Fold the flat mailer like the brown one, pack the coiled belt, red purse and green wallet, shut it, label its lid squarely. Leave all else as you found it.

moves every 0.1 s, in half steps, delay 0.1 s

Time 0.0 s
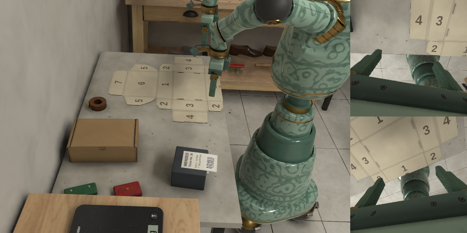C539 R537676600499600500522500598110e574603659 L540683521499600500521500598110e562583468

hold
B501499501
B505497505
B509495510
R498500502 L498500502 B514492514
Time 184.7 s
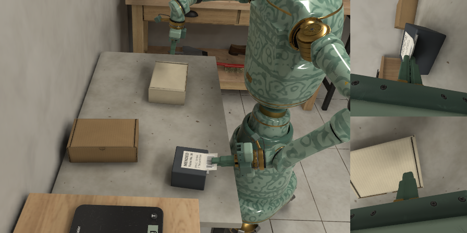C539 R501694602491600501508500600000e529650669 L536709448404527512527596496000e628635433

L515494499
L531480496
L544464494
L544456496
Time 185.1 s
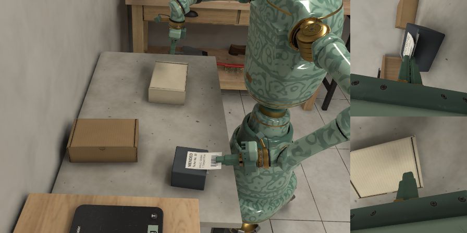C539 R501694602491600501508500600000e529650669 L542705447405527512527596496000e635631434

L535454497
L525458497e548478517
L519468498
L511482498
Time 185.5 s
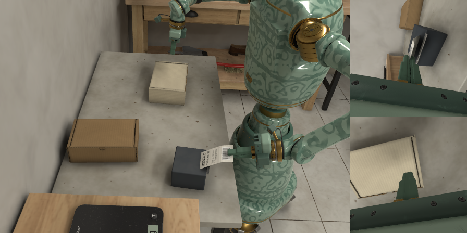C539 R501694602491600501508500600000e528650669 L549696446405528511527596496000e645625438

L502494500
hold
hold
L487498526502512502500
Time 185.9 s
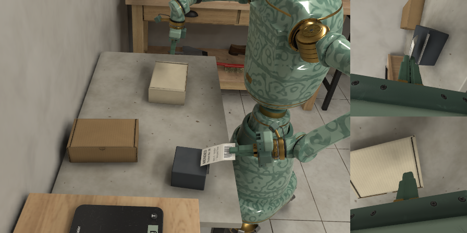C539 R501694602491600501508500600000e528650669 L549696446405527512527596496000e646625438

L471496553502524502500
L456498579502532502500
L446496599502540502500
L445496605501544504500
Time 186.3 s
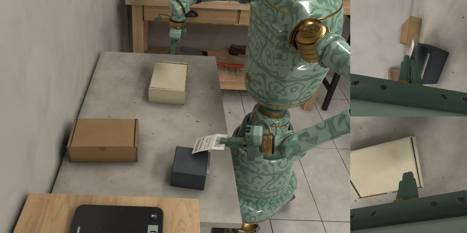C539 R501694602491600501508500600000e528650669 L539695463410525534524597491000e637629435

L445496605503544505500
L445496605504544503500
L447494606502544502500e415538496
L449494604501544504500e404532502
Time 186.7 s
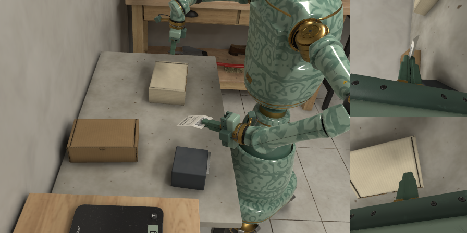C539 R501694602491600501508500600000e529650669 L526695486425522563517598487000e620638432

L451496603501544504500
L457500606502540502500
L461502606500538500500e383506526
L465502605498536500500e379492535
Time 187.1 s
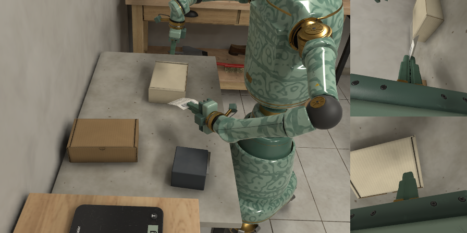C539 R501694602491600501508500600000e529650669 L515695509448519583510598484000e595642436

L467504608498534500500e379488548
L471506608498534500500
L471504608498534500500
L473506607498532500500e396494582
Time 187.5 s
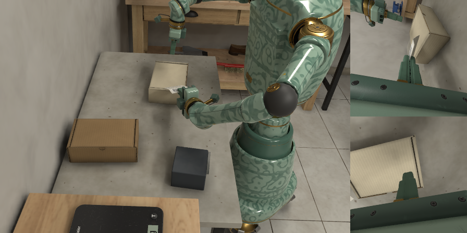C539 R501694602491600501508500600000e529650669 L507696533473520594506598481000e569641449

L473506607498532500500
L471506606498534500500
L472504603498532500500
L479504586498526500500
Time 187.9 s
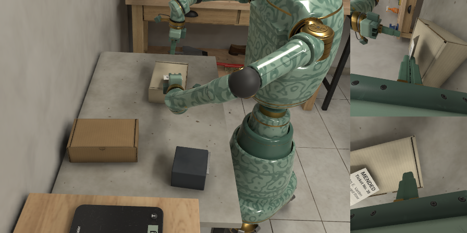C539 R501694602491600501508500600000e529650669 L500698557498521598501598479000e549642472

L486502562498520500500
L493502533
L498500510
L500498500500500502500
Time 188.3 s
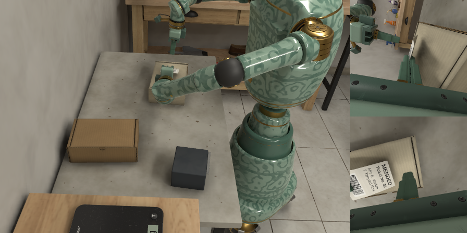C539 R501694602491600501508500600000e529650669 L498698566507522597499598478000e544644482

hold
hold
R500510488 L501508504498498500500
R499520473 L501518506496498499500
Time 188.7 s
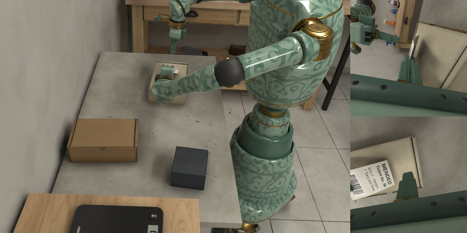C539 R501695601491600501508500600000e528650668 L498699566506522597499597478000e544644483

R498522467500502500500 L502526511494498501500
R498522469 L500530510494498501500
R499522471 L502526509496500501500
R499524471 L503522507
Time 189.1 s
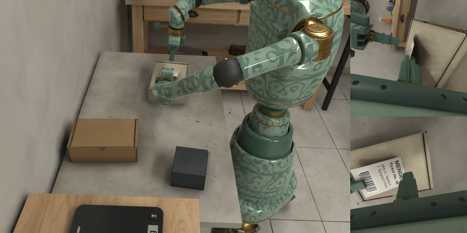C539 R500701594491600501509499600000e526654662 L498705568506526596499596474000e544646486

R501530476498500500500 L502516502498498500500
R501532484 L500510502
R500528492
R500524498 L502502500
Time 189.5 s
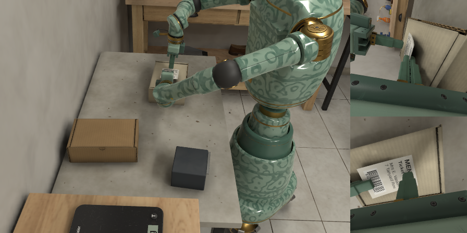C539 R500707590491600501509500600000e526658659 L498708569505527596499596473000e544648487

R502518500e508518500
R502512500e506516499 L502498500500500500510
L500494500500500500509
L500494498
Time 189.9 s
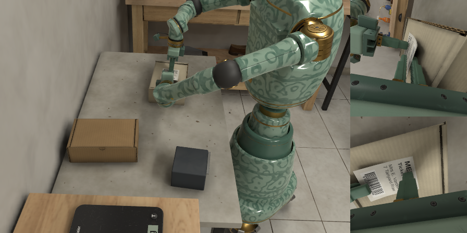C539 R500710590491600501509500600000e527661658 L498707569505527596499596473008e544647487

L499494485
L498494469
R500496502 L496492448
R500486498500500500528 L495488440500500500512
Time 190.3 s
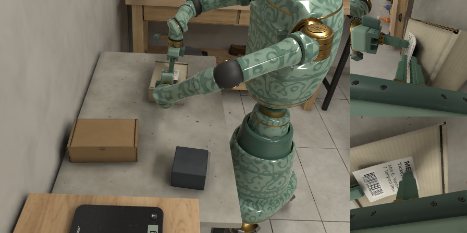C539 R500710590491600501509500600000e527661658 L498706562505527596499596473008e545646483

R498476479 L497478442496496499500
R497474461 L502470449490494500522
R496486446 L503468452487492502500
R495502444 L505468454488492500512e519448457
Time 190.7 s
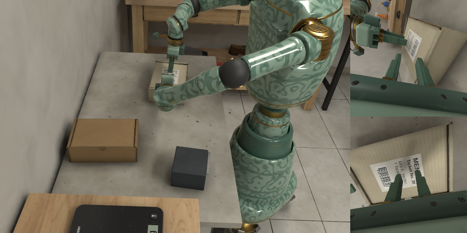C539 R500706582491600500509500600028e523658652 L498701550500533594500594467031e548637473

R496514456 L505466454486492499500
R499520475 L503466454488492500506e518438471
R502520490 L503472462490492500500
R502516498 L501480474492496500500
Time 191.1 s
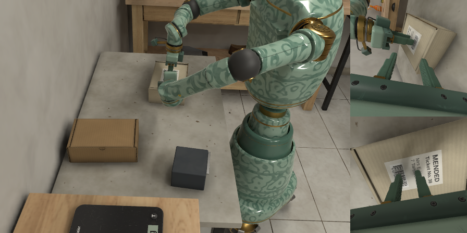C539 R499709576491600501509500600028e523661645 L498694540494541591503591459049e552625466

L501488486
L501496496498500500500
R500506500500500500500
hold
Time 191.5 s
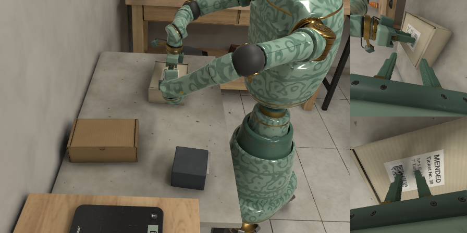C539 R499710576491600501509500600028e523661645 L498692539493543590503590457049e552622465

R500502502
R501478504
R504450513500500500481
R512432541e496460542
R520428573500500500491
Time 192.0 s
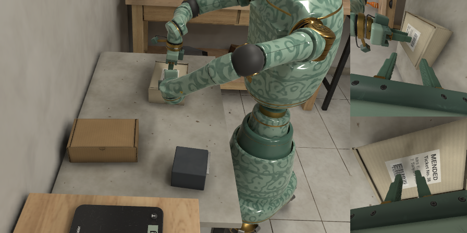C539 R500703578491600501509500600011e521655649 L498692538494543590503590457049e552622465

R526440595
R528456605500500500528
R530470610
R532480608502500498515e560482597
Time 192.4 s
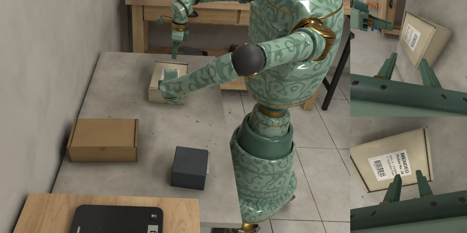C539 R505691599490599500509501600045e529646672 L498692539494543590503590457049e552622465

R527488589
R521492569
R511494537
R504498511
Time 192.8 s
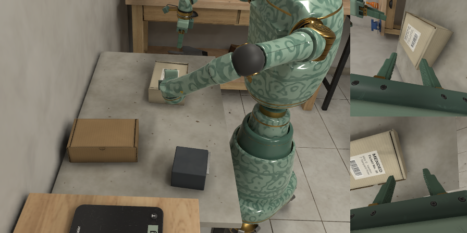C539 R510688617490600501509500600060e539644684 L498692539494543590503590457049e552622465

hold
R500500500500500500500
hold
hold
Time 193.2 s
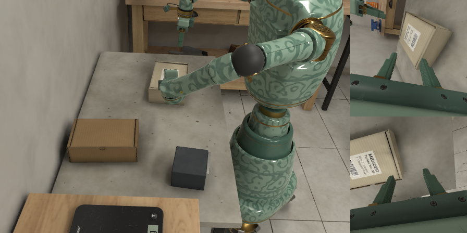C539 R510688617491600501509500600060e539644684 L498692538494543590503590457049e552622465

R502500500
hold
hold
hold
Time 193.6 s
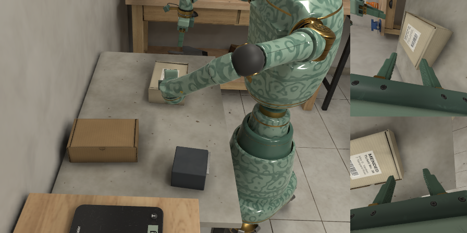C539 R510688617491600501509500600060e539644684 L498692539494543590503590457049e552622465

hold
hold
hold
hold
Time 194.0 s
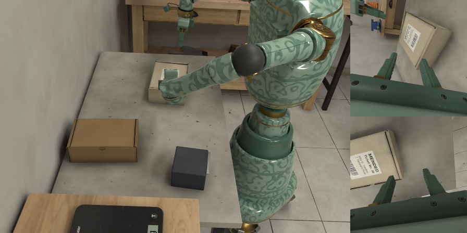C539 R510688617491600501509500600060e539644684 L498692539494543590503590457049e552622465

done
